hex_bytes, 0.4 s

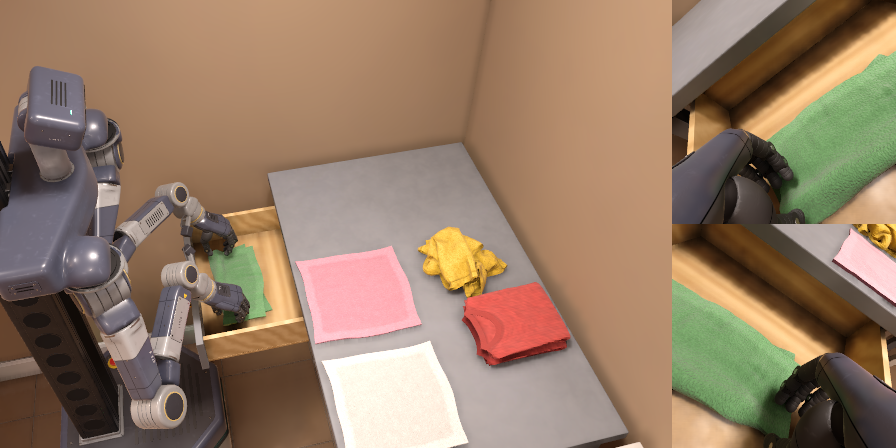R -282 1448 1049, -12 99 8, 96 10 24, 30, tips 15 24 124, 21 69 125, 4 69 125, -13 70 122, -27 72 109. L -331 1449 1255, -9 99 -7, -97 -10 -23, 30, tips 15 -25 124, 21 -69 125, 4 -69 125, -13 -70 122, -27 -72 109. Base. Camera 2180, 0 73 68, 100 0 0

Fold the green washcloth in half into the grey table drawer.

8228535B37C08028179BC7FE7CE8008008328008008328008008328007FF8398008467B45B28407FD8049C87FE8338008007CE8008007CE8008007CE8007FF7CF800800800800
